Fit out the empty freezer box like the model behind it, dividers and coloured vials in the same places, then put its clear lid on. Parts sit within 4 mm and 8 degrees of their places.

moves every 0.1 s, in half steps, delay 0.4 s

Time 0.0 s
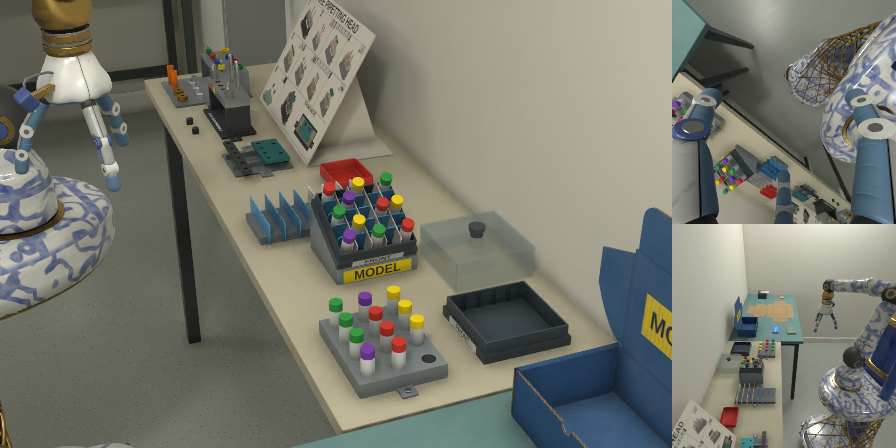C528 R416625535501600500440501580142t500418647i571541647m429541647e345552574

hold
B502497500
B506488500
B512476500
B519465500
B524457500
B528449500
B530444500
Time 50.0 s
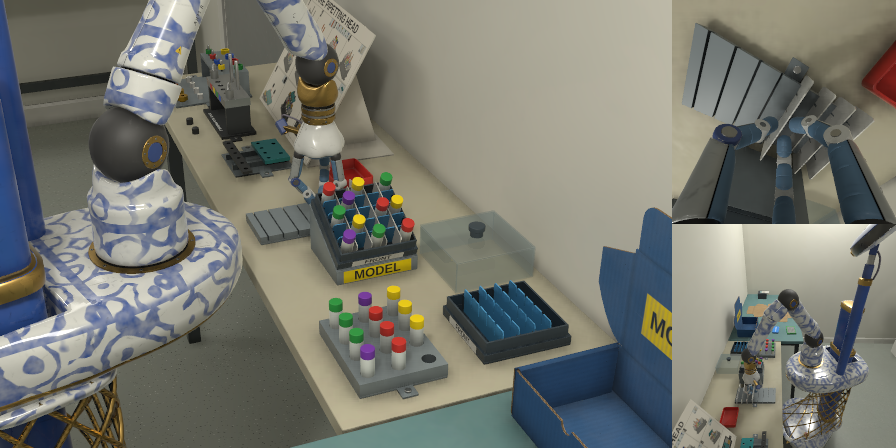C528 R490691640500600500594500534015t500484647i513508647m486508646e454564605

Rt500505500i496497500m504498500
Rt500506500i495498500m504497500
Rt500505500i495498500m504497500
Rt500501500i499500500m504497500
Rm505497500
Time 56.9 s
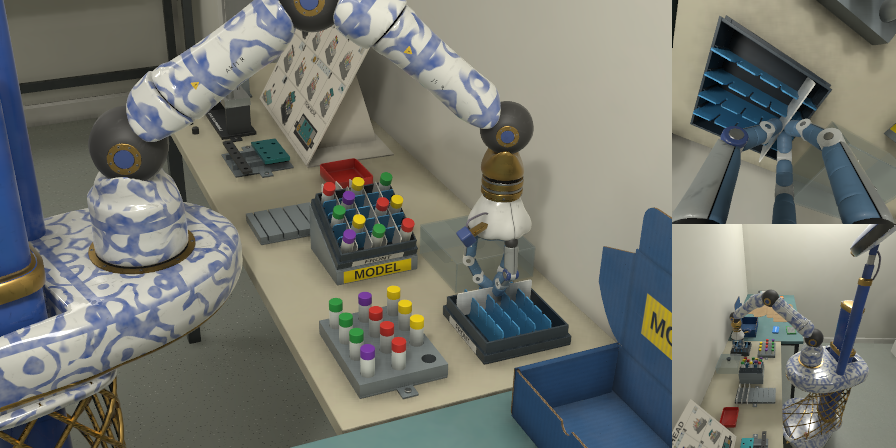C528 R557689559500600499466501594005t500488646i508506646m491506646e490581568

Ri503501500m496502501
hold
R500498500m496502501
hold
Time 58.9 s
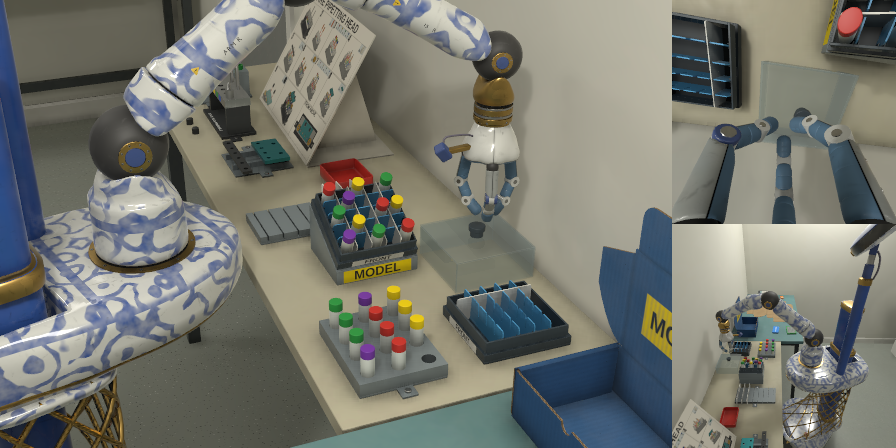C528 R556673596499600499511501599016t500484646i514508646m486508647e483576588

R447500574500540500500
R442498570502540499500
R438500566502540499500
R430502559500540500500
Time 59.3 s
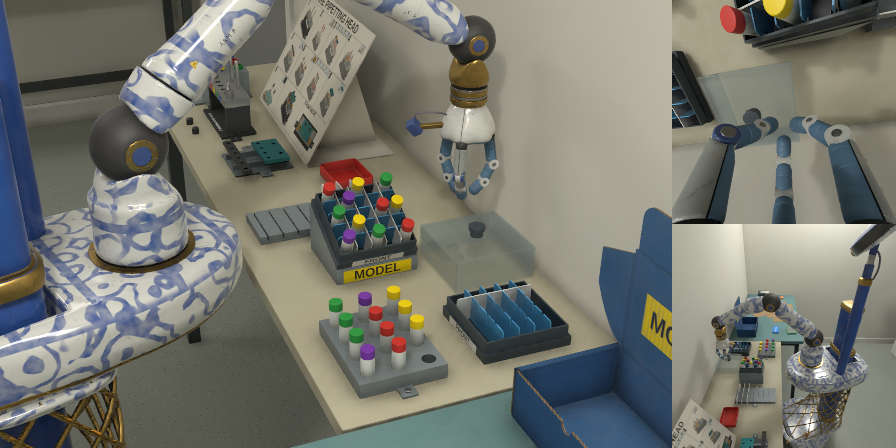C528 R548673614500600499538501592016t500484646i514508646m486508647e477575597

R423504555500540500500
R414506550500538500500
R406508543500540500500
R399508538503540500500
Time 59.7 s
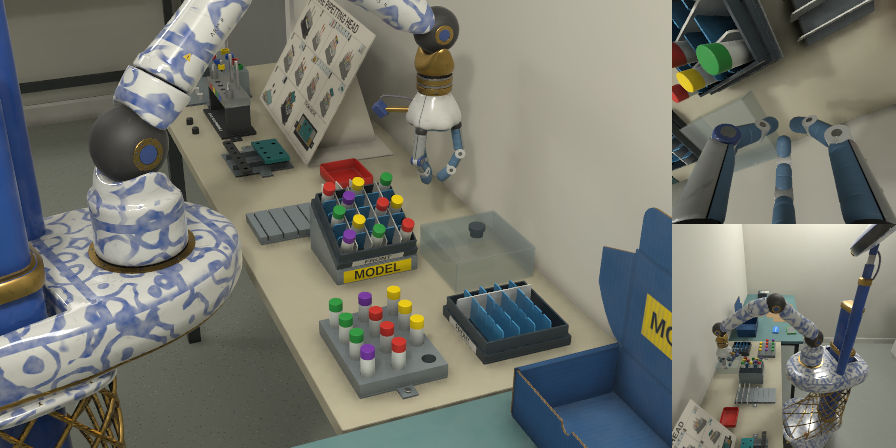C528 R535673628500600499564501577016t500484646i514508646m486508647e468571604

R394512532503538500500e432476510
R394518527500536500500
R407532523498532501500
R445552515501520502500
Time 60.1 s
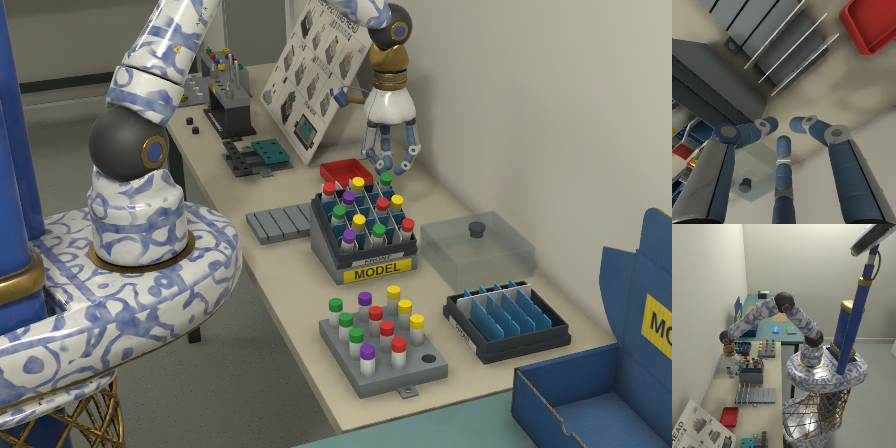C528 R515674638501600500583500556016t500484646i514508646m486508647e455566607

R478566505501508502500
R496560501
R500542500
R500520500500500500500
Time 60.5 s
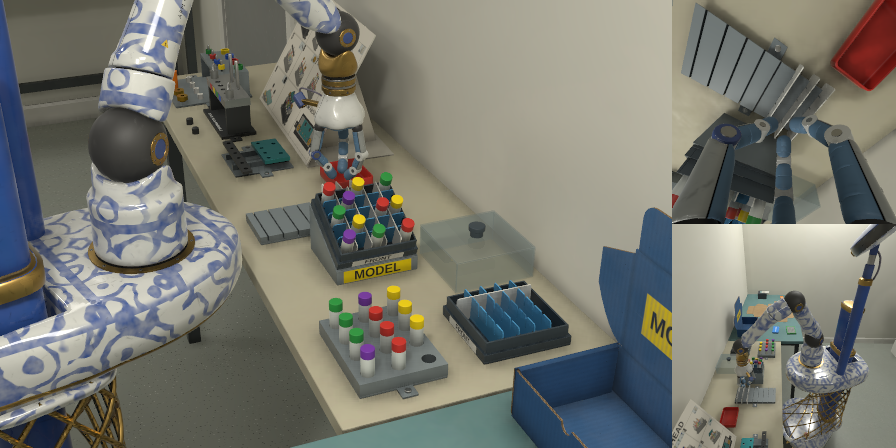C528 R497681643500600500593500536016t500484646i514508646m486508647e446564610

hold
hold
hold
Rt500503500i497498500m504498500
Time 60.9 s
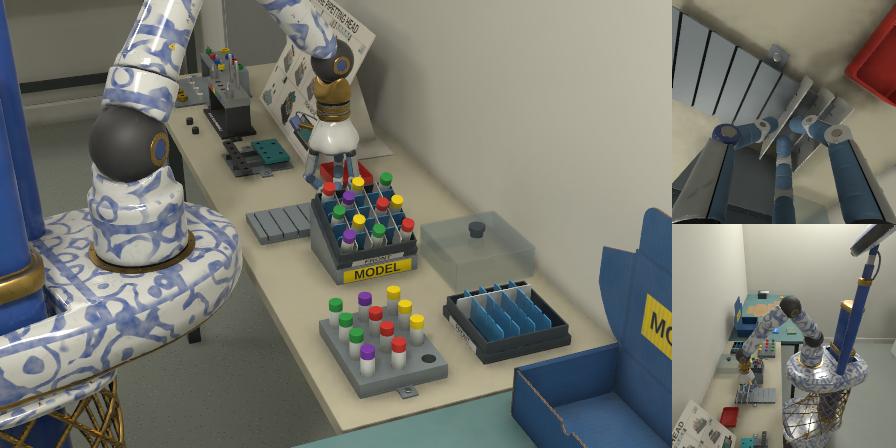C528 R496691643500600500594500535016t500484646i514508646m486508647e449568615

Rt500505500i496497500
Rm505497500
Rt500505500i496497500m505497500
Rt500505500i496498500m505497500
Rt500501500i495498500m505497500
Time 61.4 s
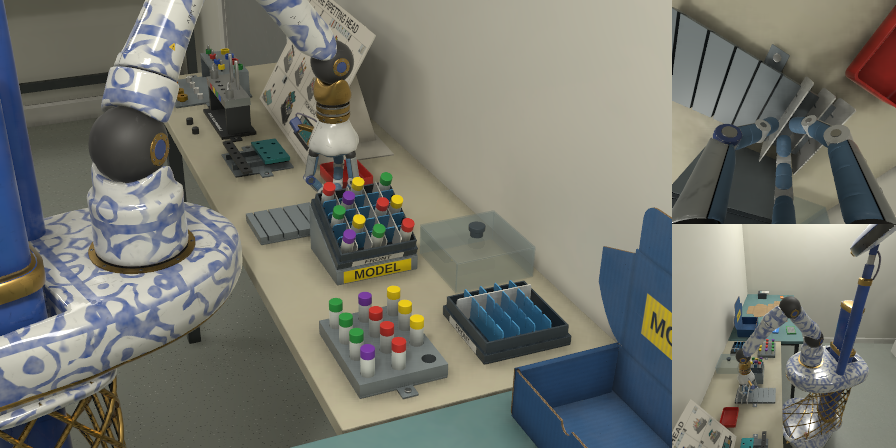C528 R496691643500600500594500535009t500487646i511506647m489506647e449568615

Rt500499499i495497499m501499499
Rt500505498i495496497m506496496
Rt500513494i488492491m514492491
Rt500518491i482489486m520488486
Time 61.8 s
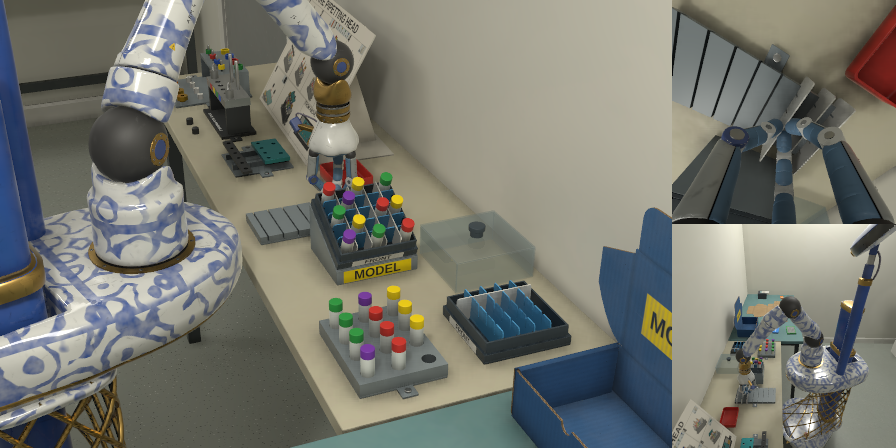C528 R496691643500600500594500535003t500489647i508505647m493505648e449568615

R500492500i481489486m520488485
R500468500
R500444500i482489486
R500426497
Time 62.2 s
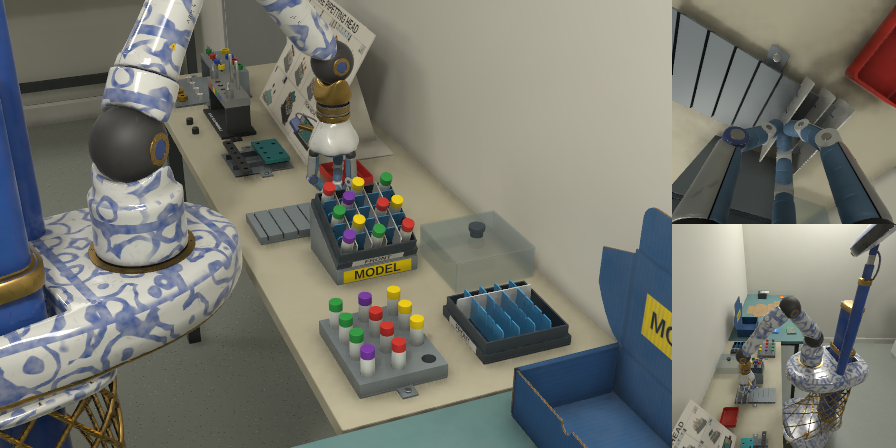C528 R496691643500600500594500535000t500492646i506504646m494504646e449568615

R502416499
R505404496500498500500
R511400485500492500500
R524406464498482501500
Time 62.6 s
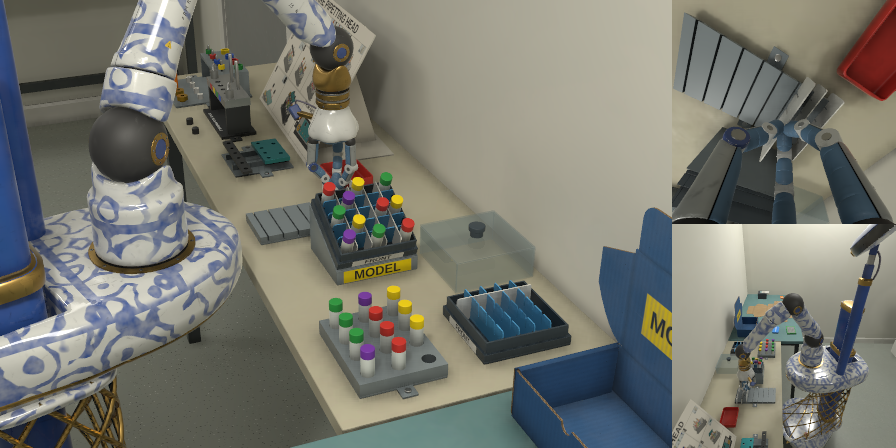C528 R496681643500600500594500535000t500492646i505504646m494504646e445564610

R537416445498474501500
R550428432498466501500
R556440424498462501500
R556454421498460501500
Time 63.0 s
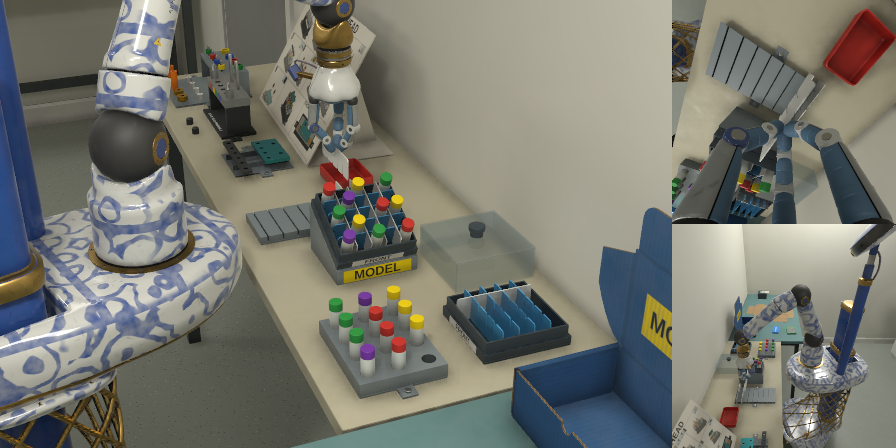C528 R500658638500600500590500544000t500492646i505504646m494504646e441556599

R556462421500460500500
R556470421500462500500
R556478421500460500500
R556484421499460498500
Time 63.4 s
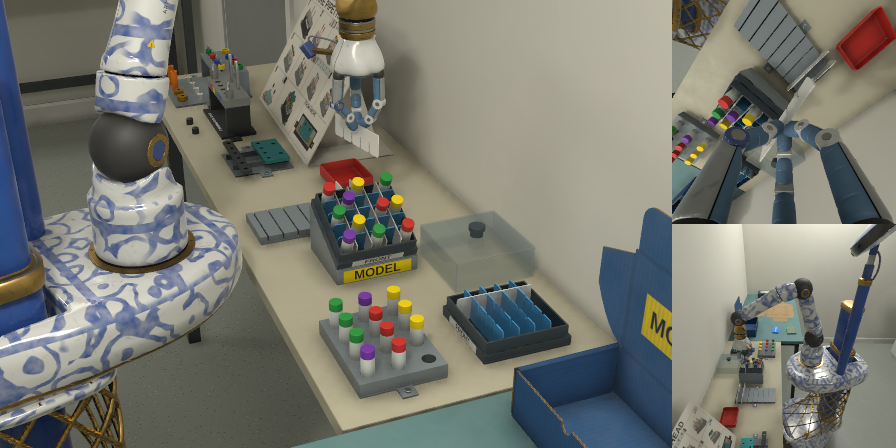C528 R511646621500600500575500567000t500492646i505504646m494504646e443553589

R556490421497460500500
R556496421498460501500e534512500
R556500421500460500500
R556504421499460498500
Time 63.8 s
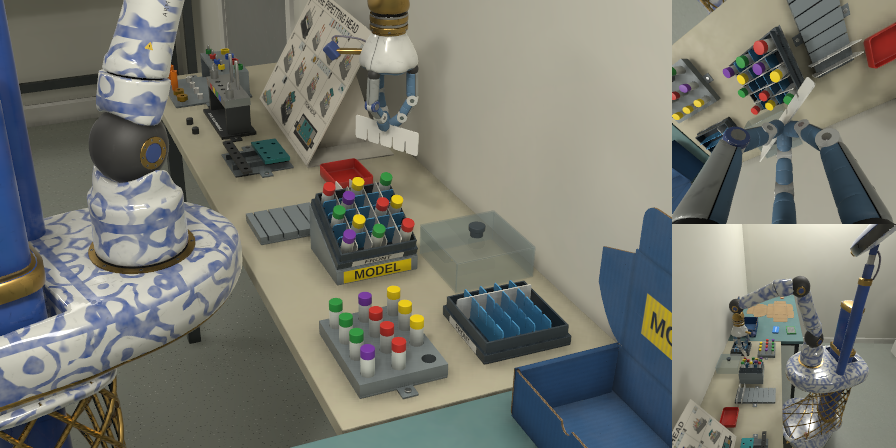C528 R523642605500600501553499585000t500492646i505504646m494504646e447553585

R556510421499460498500
R556516421500460500500
R556520421500460500500
R553526421499460498500
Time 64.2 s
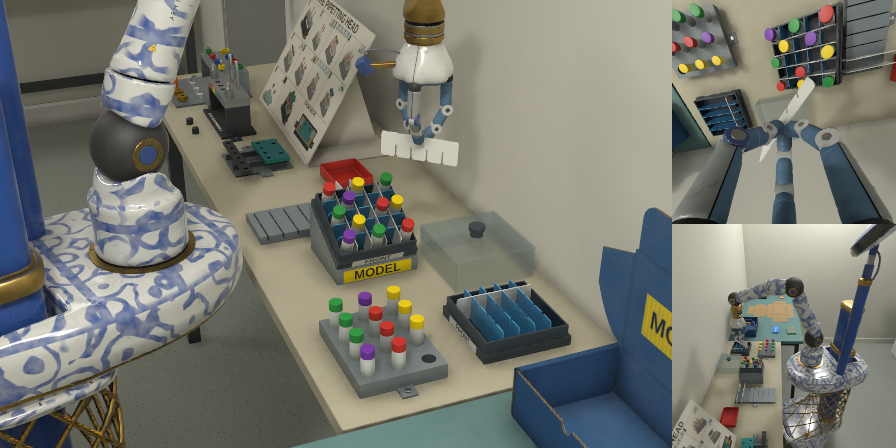C528 R534642590500600500529500596000t500492646i505504646m494504646e456556584

R556534421500460497500
R555542422500460497500
R552552425500462500500
R547564434500466500500
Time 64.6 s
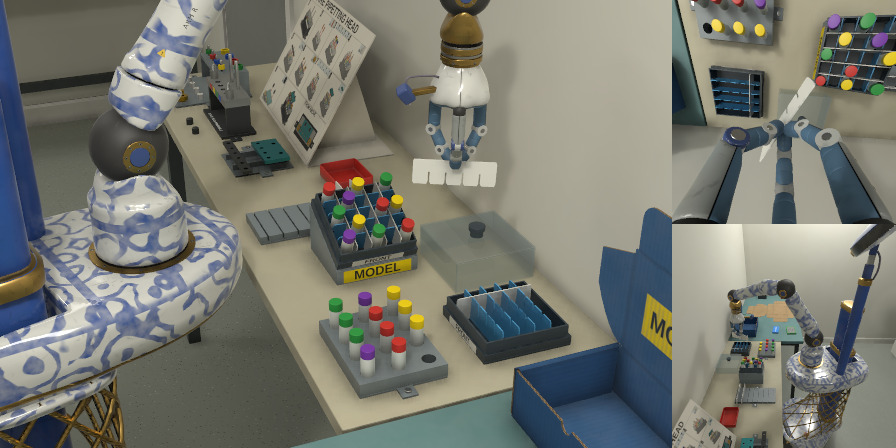C528 R546646573499600500500500600000t500492646i505504646m494504646e468562580

R537576451499474498500e551544483
R521586472499486498500e539538493
R508586488500494497500e530532498
R502574496500498497500
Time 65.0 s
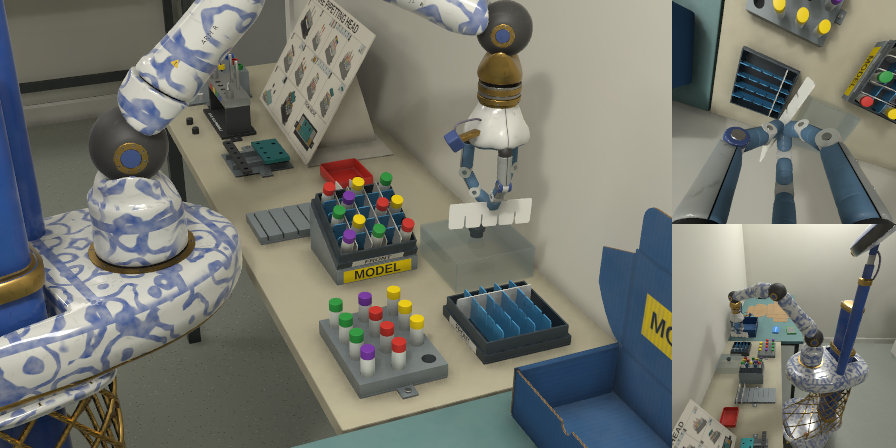C528 R558659556499600500471499596000t500492646i505504646m494504646e481571573

R500552500
R500528503
hold
hold
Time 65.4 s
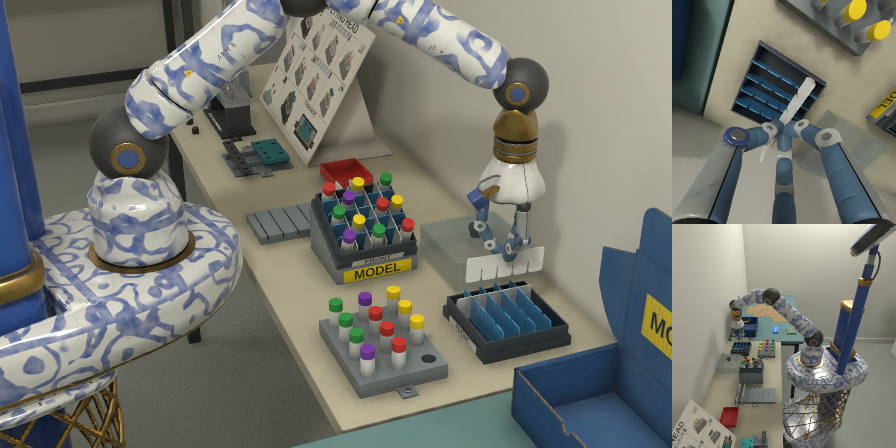C528 R560676553500600500466500594000t500492646i505504646m494504646e488578572

hold
hold
R499508498499500498500
R499518498
R497522500500500497500
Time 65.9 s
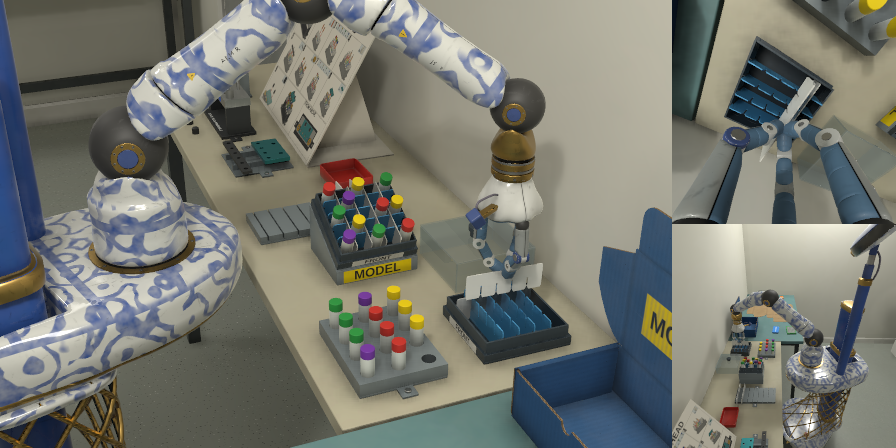C528 R560678553500600500466500594000t500492646i505504646m494504646e489579572

R500520500
R500526500
R500534500
R499532498
R499524498
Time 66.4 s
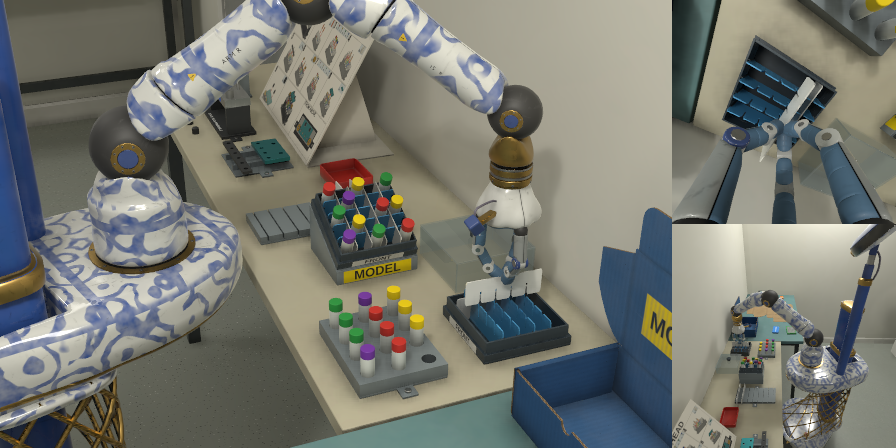C528 R559681553502600500466501594000t500492646i505504646m494504646e490580572

R500514500
hold
hold
hold
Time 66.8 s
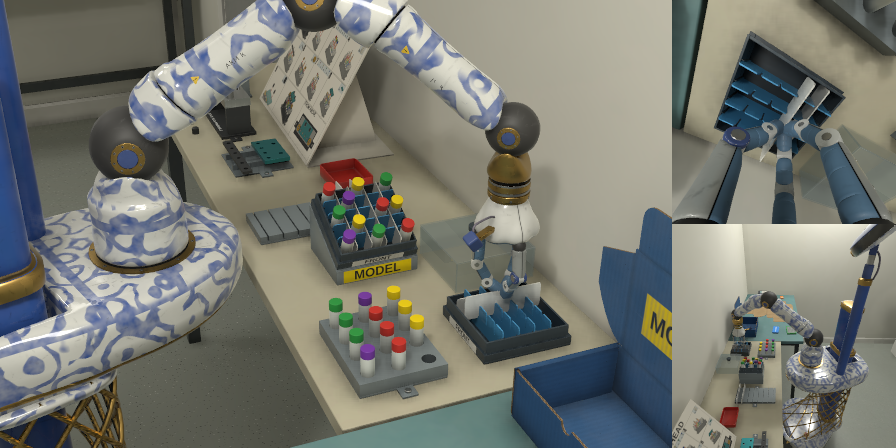C528 R559688553502600500467501594000t500492646i505504646m494504646e492583572

hold
Rt500512494i486491491m515491490
Rt500504498i495497497m505497497
R500498500t500499500i501500500m499500500
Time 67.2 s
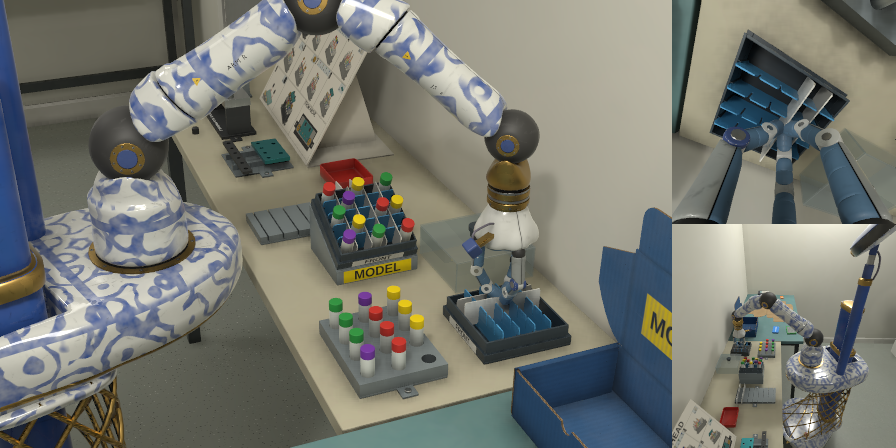C528 R559689553502600500466501594000t500492646i505504646m494504646e492583572

Rt500499500i501500500m499500500
Rt500499499i501501499m499501499
Rt500498499i502501499m498501499
Rt500495500i505502500m495503500
Rt500494500i506502500m494503500
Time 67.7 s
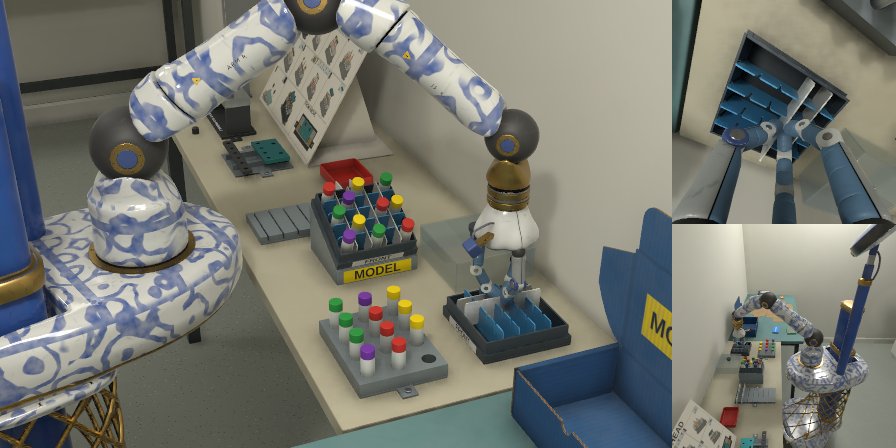C528 R559689553502600500466501594002t500489647i507505647m493505647e492583572

Rt500497500
Ri503501501m496501501
Ri503501501
Rm497501501
